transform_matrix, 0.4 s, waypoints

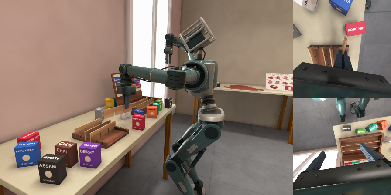R 298 -187 400, 0 0 -100, 0 100 0, 110. L 379 453 151, 1 0 -100, -94 34 -1, 4. Base. Camera -45 1246 405, 34 -91 -22, -93 -36 2
right matrix: -1.000 0.000 0.000 0.298 0.000 1.000 0.000 -0.187 0.000 0.000 -1.000 0.400; gripper: 0.110
left matrix: -0.336 -0.942 0.012 0.379 -0.942 0.336 0.001 0.453 -0.005 -0.011 -1.000 0.151; gripper: 0.004
base: 0.000 0.000 0.000

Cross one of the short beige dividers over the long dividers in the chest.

right matrix: -1.000 -0.001 0.001 0.298 -0.001 1.000 0.001 -0.187 -0.001 0.001 -1.000 0.400
left matrix: -0.619 -0.785 0.021 0.391 -0.786 0.619 -0.005 0.301 -0.009 -0.019 -1.000 0.157; gripper: 0.000
